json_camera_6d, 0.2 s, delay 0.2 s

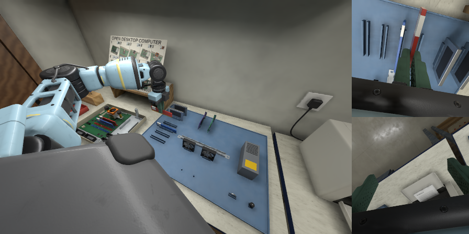R 402 233 -101, 0 75 66, -66 -50 56, 110. L -78 -36 626, 1 75 66, 49 -58 65, 4. Base. Head 49 41. Camera 508, 0 -75 -66
{"right": {"position": [0.402, 0.233, -0.101], "rotation": [-0.752, 0.437, -0.493, -0.659, -0.497, 0.564], "gripper": 0.110}, "left": {"position": [-0.078, -0.036, 0.626], "rotation": [-0.872, -0.317, 0.373, 0.490, -0.581, 0.650], "gripper": 0.004}, "base": [0.000, 0.000, 0.000], "head": [0.851, 0.721]}

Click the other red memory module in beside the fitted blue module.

{"right": {"position": [0.401, 0.233, -0.101], "rotation": [-0.752, 0.437, -0.493, -0.659, -0.497, 0.564], "gripper": 0.110}, "left": {"position": [-0.173, -0.043, 0.614], "rotation": [-0.883, -0.306, 0.356, 0.469, -0.582, 0.664], "gripper": 0.000}, "base": [0.000, 0.000, 0.000], "head": [0.850, 0.721]}
